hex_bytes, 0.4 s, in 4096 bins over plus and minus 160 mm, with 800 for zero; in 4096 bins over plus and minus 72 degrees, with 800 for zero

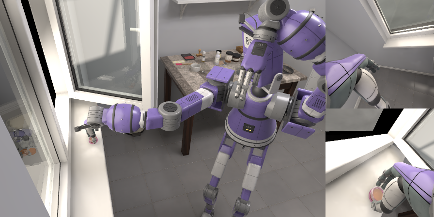R -313 775 811, -1 100 0, -49 0 87, 38, tips 16 22 124, 24 74 125, 5 75 125, -10 43 56. L 267 372 641, 6 99 13, 46 -15 88, 96, tips 15 12 123, 23 -106 124, 6 -106 125, -10 -40 66. Camera 1783, 1 59 81, 100 -2 0

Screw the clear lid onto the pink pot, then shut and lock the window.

80180780B8007FF6B17457FF78F80280284D8008068588028007F1844800800800800800800000800800800800800800800800800800800800
